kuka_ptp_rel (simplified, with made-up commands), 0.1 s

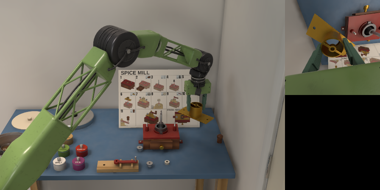R joints 12 46 71 0 63 -59, 998 -207 187, 0 0 -100, -72 69 0, 59. Torso joints 565. Base. Camera -285 -900 1002, 70 55 -46, 61 -79 -1

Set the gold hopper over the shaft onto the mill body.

PTP_REL {A1 -0.78, A2 -1.70, A3 1.87, A4 0.00, A5 -0.21, A6 -4.16}
GRIP(49.5)
